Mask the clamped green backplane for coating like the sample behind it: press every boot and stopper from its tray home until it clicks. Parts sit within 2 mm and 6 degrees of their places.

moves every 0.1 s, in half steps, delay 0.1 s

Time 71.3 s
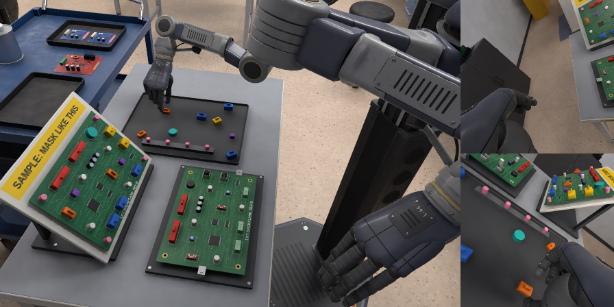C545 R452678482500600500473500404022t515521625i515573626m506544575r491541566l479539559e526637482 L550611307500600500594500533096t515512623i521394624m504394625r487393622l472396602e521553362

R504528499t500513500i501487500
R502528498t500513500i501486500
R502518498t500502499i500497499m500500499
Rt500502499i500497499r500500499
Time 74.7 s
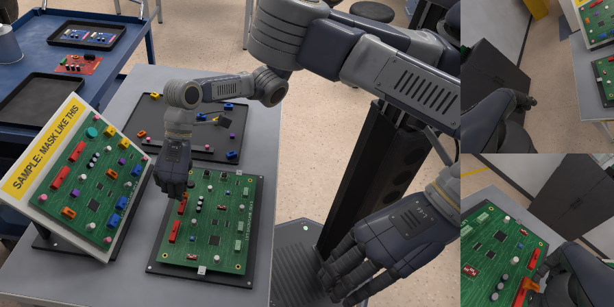C545 R478668379501600501483501401004t515533624i516559625m506544573r490540564l479539558e531640456 L550611307500600500594500533096t515512623i521394624m504394625r487393622l472396602e521553362

R530500377500498502500
R525512401500498502500
R517524428498498500500
R508530461
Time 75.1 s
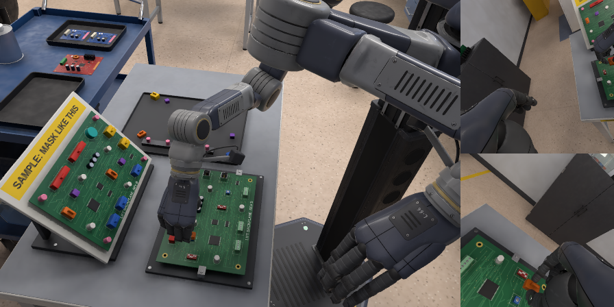C545 R485670350500600501485501401004t515533624i516559625m506544573r490540564l479539558e524632440 L550612307500600500594500533096t515512623i521394624m504394625r487393622l472396602e521553362

R502528488
R500518502
hold
hold
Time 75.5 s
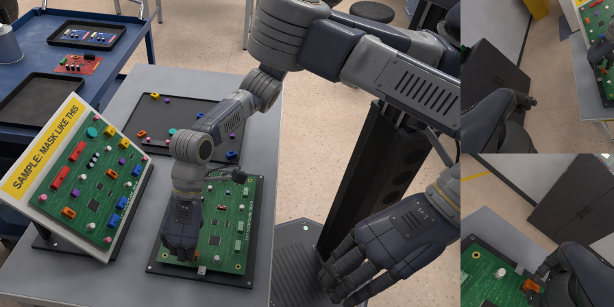C545 R485675347501600500485501401004t515533624i516559625m506544573r490540564l479539558e524632439 L550612307500600500594500533096t515512623i521394624m504394625r487393622l472396602e521553362

hold
hold
hold
R499498504
R499498506
